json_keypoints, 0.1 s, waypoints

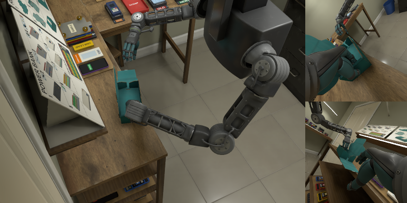R 324 -381 834, 38 52 -77, 51 57 64, 80, tips 15 0 125, 21 94 125, 4 94 126, -13 94 122. L 469 -25 838, 14 -6 -99, 38 92 0, 3, tips 16 -39 123, 21 -58 124, 4 -57 125, -13 -56 121. Base. Camera 769 796 2110, -26 -54 -80, -90 43 0
{"right": {"points": [278.4, -442.8, 926.6, 298.1, -409.2, 802.7, 349.2, -352.1, 866.3], "thumb": [14.8, -0.5, 124.9], "index": [21.1, 94.2, 125.3], "middle": [3.8, 94.0, 125.6], "ring": [-12.7, 94.4, 121.9]}, "left": {"points": [451.7, -17.8, 956.8, 473.1, -14.2, 838.2, 464.2, -35.9, 838.3], "thumb": [16.0, -39.2, 122.6], "index": [21.5, -58.0, 124.4], "middle": [4.1, -57.4, 124.6], "ring": [-12.6, -56.2, 121.5]}, "base": [0.0, 0.0, 0.000]}

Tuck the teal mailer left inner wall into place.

{"right": {"points": [273.9, -451.0, 923.4, 296.8, -420.2, 799.2, 344.0, -359.7, 863.1], "thumb": [14.9, -0.2, 124.9], "index": [21.0, 94.5, 125.3], "middle": [3.8, 94.2, 125.6], "ring": [-12.7, 94.7, 121.8]}, "left": {"points": [449.8, -17.5, 949.0, 469.8, -14.7, 830.3, 462.2, -33.2, 830.3], "thumb": [16.8, -63.3, 111.5], "index": [19.7, -41.0, 117.4], "middle": [4.2, -51.8, 121.8], "ring": [-11.9, -52.2, 120.1]}, "base": [0.0, -0.3, 0.000]}
